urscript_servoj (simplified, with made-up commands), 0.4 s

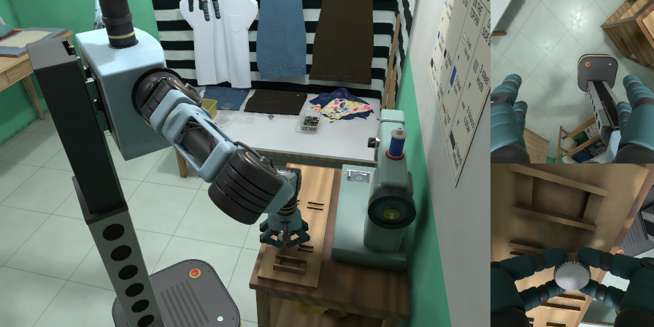R joints 42 91 -87 128 -120 54 77, 277 -340 29, 1 3 -100, -86 50 1, 9, tips 19 -13 107, 19 13 108, -19 13 108, -19 -13 108. L joints 158 59 -127 104 126 -107 130, 382 292 474, 0 0 -100, 0 -100 0, 112, tips 19 66 131, 19 -66 131, -19 -66 131, -19 66 131. Torso joints 721. Base. Camera -116 -927 819, 36 72 -59, 87 -48 -5
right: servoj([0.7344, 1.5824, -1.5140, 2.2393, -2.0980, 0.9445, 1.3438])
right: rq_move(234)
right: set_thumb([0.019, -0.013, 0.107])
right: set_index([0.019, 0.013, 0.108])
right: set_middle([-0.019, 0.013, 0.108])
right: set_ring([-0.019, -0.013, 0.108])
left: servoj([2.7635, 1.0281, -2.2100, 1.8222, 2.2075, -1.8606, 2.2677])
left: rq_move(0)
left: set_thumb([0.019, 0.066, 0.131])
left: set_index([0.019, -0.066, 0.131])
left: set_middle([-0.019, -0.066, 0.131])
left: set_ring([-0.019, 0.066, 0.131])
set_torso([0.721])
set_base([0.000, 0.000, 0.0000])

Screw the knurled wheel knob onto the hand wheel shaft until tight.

right: servoj([0.8034, 1.9003, -1.5076, 2.2174, -1.3959, 0.6567, 0.7738])
right: rq_move(255)
right: set_thumb([0.019, -0.007, 0.103])
right: set_index([0.019, 0.003, 0.101])
right: set_middle([-0.019, 0.003, 0.100])
right: set_ring([-0.019, -0.003, 0.100])
left: servoj([2.7619, 1.0268, -2.2102, 1.8204, 2.2071, -1.8598, 2.2665])
